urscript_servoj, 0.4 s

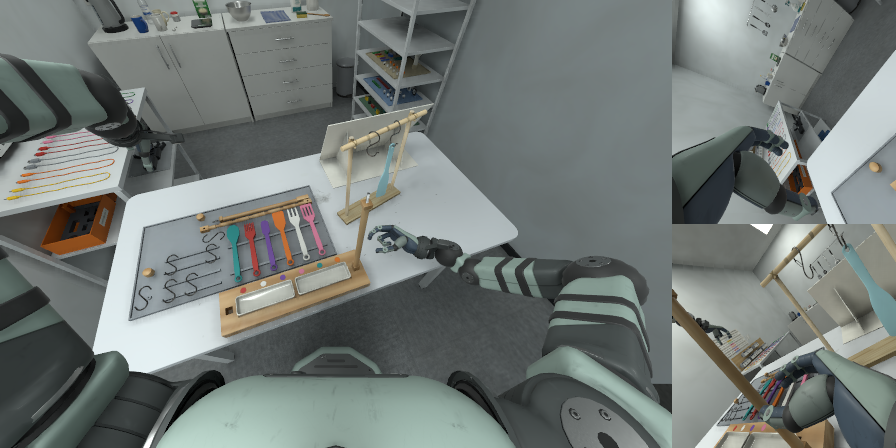R joints 75 53 47 93 -47 -36 -14, 437 -109 161, -36 93 0, 93 36 1, 33, tips 13 16 105, 20 62 105, 5 63 105, -8 33 55. L joints 153 18 -3 95 34 -5 -13, 563 451 352, 2 31 -95, -87 -47 -17, 65, tips 13 0 105, 20 -78 106, 6 -79 106, -8 -34 55. Torso joints 726. Base. Head 0 55. Camera 127 0 698, 57 0 -82, 0 -100 0
servoj([1.3163, 0.9262, 0.8259, 1.6170, -0.8149, -0.6288, -0.2356]) # right
rq_move(149) # right
set_thumb([0.013, 0.016, 0.105]) # right
set_index([0.020, 0.062, 0.105]) # right
set_middle([0.005, 0.063, 0.105]) # right
set_ring([-0.008, 0.033, 0.055]) # right
servoj([2.6781, 0.3167, -0.0587, 1.6592, 0.5998, -0.0904, -0.2230]) # left
rq_move(48) # left
set_thumb([0.013, 0.000, 0.105]) # left
set_index([0.020, -0.078, 0.106]) # left
set_middle([0.006, -0.079, 0.106]) # left
set_ring([-0.008, -0.034, 0.055]) # left
set_torso([0.726])
set_base([0.000, 0.000, 0.0000])
set_head([0.0020, 0.9595])

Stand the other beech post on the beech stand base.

servoj([1.3776, 0.9424, 0.7958, 1.6567, -0.7689, -0.5991, -0.2610]) # right
rq_move(166) # right
set_thumb([0.013, 0.021, 0.105]) # right
set_index([0.020, 0.059, 0.105]) # right
set_middle([0.005, 0.059, 0.105]) # right
rq_move(49) # left
set_thumb([0.012, 0.000, 0.105]) # left
set_middle([0.005, -0.079, 0.106]) # left
set_base([0.000, 0.000, -0.0002])
